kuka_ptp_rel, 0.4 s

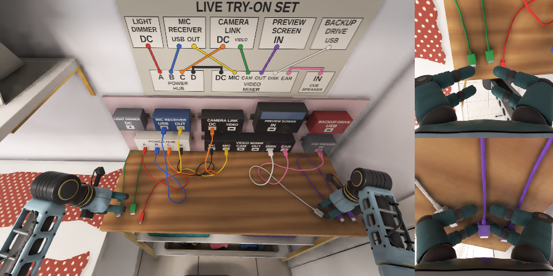R joints -5 28 16 90 27 -94 56, 369 -459 -8, -1 -1 -100, 34 -94 1, 16, tips 19 -16 108, 19 16 109, -19 17 109, -19 -17 109. L joints -20 30 10 128 40 -96 101, 348 302 82, 17 -16 -97, -3 -99 16, 24, tips 19 21 110, 19 -20 109, -19 -20 109, -19 20 109. Torso joints 833. Base. Head 0 49. Camera 130 1 670, 66 0 -75, 0 -100 0

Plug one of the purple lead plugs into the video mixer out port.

R: GRIP(3.3)
R: SET_thumb({thumb_x 0.0, thumb_y 5.6, thumb_z 1.0})
R: SET_index({index_x 0.0, index_y -4.8, index_z 1.0})
R: SET_middle({middle_x 0.0, middle_y 3.2, middle_z 0.6})
R: SET_ring({ring_x 0.0, ring_y -2.8, ring_z 0.6})
L: GRIP(24.4)
